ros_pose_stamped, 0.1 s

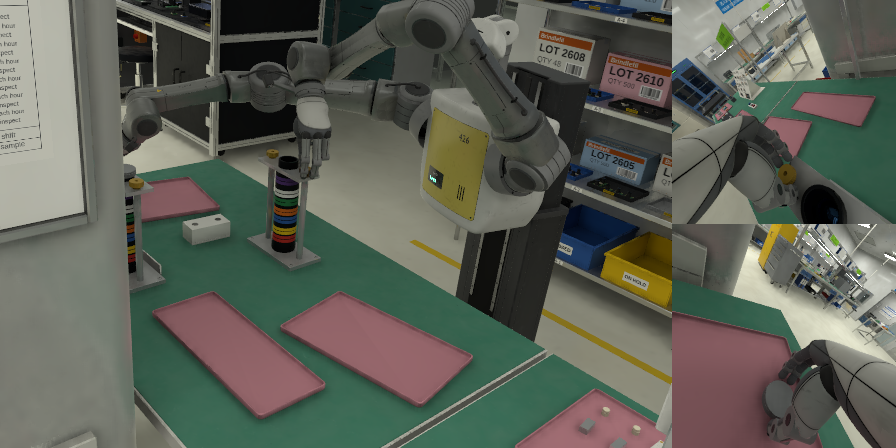R 854 -469 21, 0 0 -100, 86 -51 0, 59, tips 13 14 134, 26 88 135, 7 89 135, -11 43 72. L 506 -16 231, 0 0 -100, -19 -98 0, 33, tips 14 -26 135, 26 -75 135, 7 -75 135, -11 -44 71. Base. Camera 1110 1216 755, -44 -79 -43, -89 45 9
right_pose: {position: {x: 0.8543, y: -0.4687, z: 0.0210}, orientation: {x: -0.869, y: -0.495, z: 0.000, w: 0.001}}
right_gripper: {position: 0.0585}
right_thumb: {thumb_x: 0.0125, thumb_y: 0.0137, thumb_z: 0.1341}
right_index: {index_x: 0.0258, index_y: 0.0884, index_z: 0.1354}
right_middle: {middle_x: 0.0069, middle_y: 0.0885, middle_z: 0.1355}
right_ring: {ring_x: -0.0106, ring_y: 0.0433, ring_z: 0.0717}
left_pose: {position: {x: 0.5056, y: -0.0163, z: 0.2306}, orientation: {x: 0.995, y: -0.095, z: -0.002, w: 0.000}}
left_gripper: {position: 0.0325}
left_thumb: {thumb_x: 0.0145, thumb_y: -0.0260, thumb_z: 0.1345}
left_index: {index_x: 0.0260, index_y: -0.0747, index_z: 0.1351}
left_middle: {middle_x: 0.0068, middle_y: -0.0748, middle_z: 0.1352}
left_ring: {ring_x: -0.0108, ring_y: -0.0435, ring_z: 0.0710}
base: {forward: 0.0000, left: 0.0000, turn_left: 0.000}

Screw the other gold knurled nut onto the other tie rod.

right_pose: {position: {x: 0.8544, y: -0.4686, z: 0.0209}, orientation: {x: -0.869, y: -0.495, z: 0.001, w: 0.002}}
right_gripper: {position: 0.0584}
right_thumb: {thumb_x: 0.0127, thumb_y: 0.0135, thumb_z: 0.1341}
right_index: {index_x: 0.0258, index_y: 0.0888, index_z: 0.1354}
right_middle: {middle_x: 0.0069, middle_y: 0.0887, middle_z: 0.1355}
right_ring: {ring_x: -0.0099, ring_y: 0.0433, ring_z: 0.0713}
left_pose: {position: {x: 0.5054, y: -0.0159, z: 0.2308}, orientation: {x: 0.995, y: -0.095, z: -0.003, w: 0.000}}
left_gripper: {position: 0.0222}
left_thumb: {thumb_x: 0.0155, thumb_y: -0.0324, thumb_z: 0.1345}
left_index: {index_x: 0.0260, index_y: -0.0712, index_z: 0.1351}
left_middle: {middle_x: 0.0068, middle_y: -0.0699, middle_z: 0.1352}
left_ring: {ring_x: -0.0108, ring_y: -0.0437, ring_z: 0.0707}
base: {forward: -0.0001, left: 0.0002, turn_left: 0.000}
